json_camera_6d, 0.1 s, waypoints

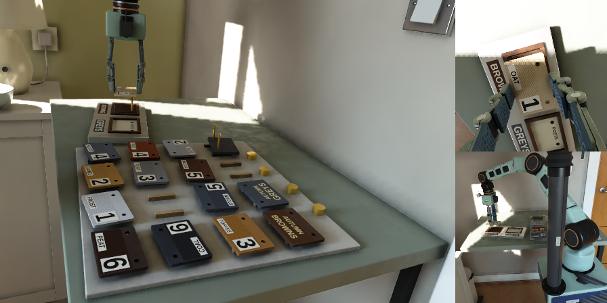R -270 -178 1000, -10 92 37, 97 0 25, 55. Base. Camera 319, 11 -92 -37
{"arm": {"position": [-0.270, -0.178, 1.000], "rotation": [-0.233, -0.382, 0.894, 0.967, 0.005, 0.255], "gripper": 0.055}, "base": [0.000, 0.000, 0.000]}

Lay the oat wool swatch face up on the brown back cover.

{"arm": {"position": [-0.270, -0.177, 1.001], "rotation": [-0.223, -0.384, 0.896, 0.970, 0.006, 0.244], "gripper": 0.048}, "base": [0.000, 0.000, 0.000]}
